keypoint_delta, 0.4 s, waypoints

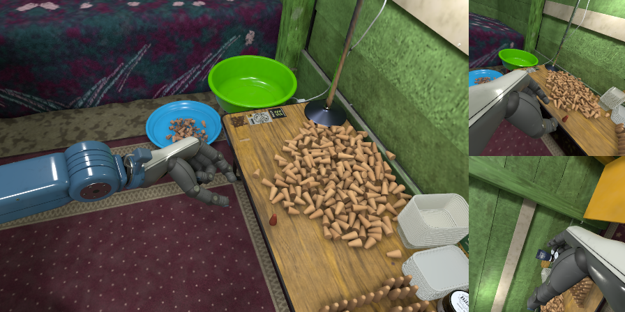R 225 348 -70, 35 -12 93, 89 36 -29, 136, tips 21 -15 175, 30 148 177, 6 149 178, -18 150 173, -40 147 146. L 1 558 410, 77 61 -19, -23 -2 -97, 26, tips 21 -33 176, 22 -98 178, 9 -62 105, -14 -57 93, -30 -56 85. Camera 985, 3 74 67, 100 -4 0

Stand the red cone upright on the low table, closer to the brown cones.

R500500500500499500500499501 L591560477474528503476527511t500501500i499498500m500500500r500500500l500500500
